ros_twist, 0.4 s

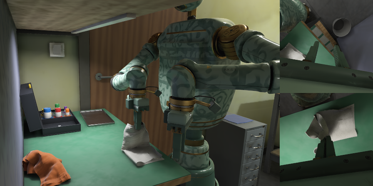R 348 45 104, -1 4 -100, 8 100 4, 2. L 378 331 131, 0 0 -100, 80 59 0, 40. Base. Camera 764 761 404, -50 -85 -19, -86 50 3

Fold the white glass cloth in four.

right_twist: {linear: {x: 0.015, y: 0.162, z: -0.109}, angular: {x: -0.05, y: -0.01, z: 0.00}}
right_gripper: {position: 0.000}
left_twist: {linear: {x: 0.000, y: 0.000, z: 0.000}, angular: {x: 0.00, y: 0.00, z: 0.00}}
left_gripper: {position: 0.040}
cmd_vel: {linear: {x: 0.000, y: 0.000}, angular: {z: 0.000}}
